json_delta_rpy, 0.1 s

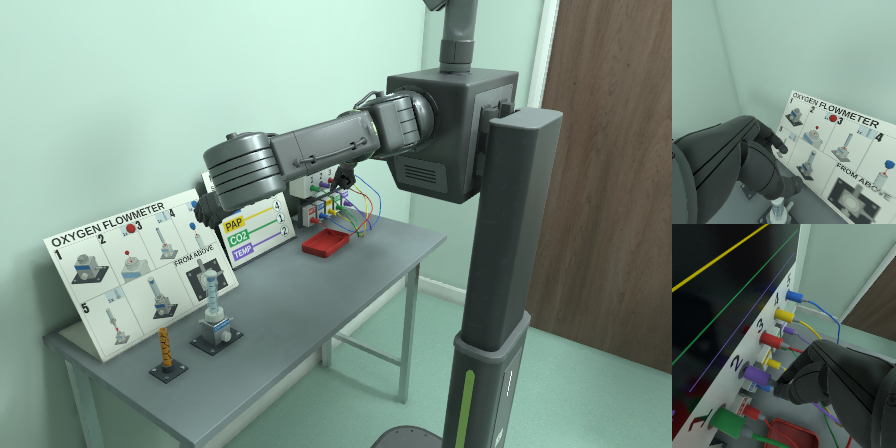R 605 -330 160, 45 39 -81, 3 -91 -42, 0, tips 11 36 105, 14 42 105, 6 37 55, -8 34 50, -17 33 45. L 432 330 312, 58 -27 -77, -42 -91 0, 21, tips 13 -16 104, 13 -63 106, 5 -36 62, -8 -34 55, -18 -33 50. Base. Camera -387 964 736, 55 -73 -40, -79 -61 1

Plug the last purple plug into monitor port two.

{"right": {"position": {"x": 3.8, "y": 0.3, "z": -0.3}, "middle": {"middle_x": 0.0, "middle_y": 0.0, "middle_z": -1.2}, "little": {"little_x": -0.3, "little_y": 1.1, "little_z": -0.7}}}
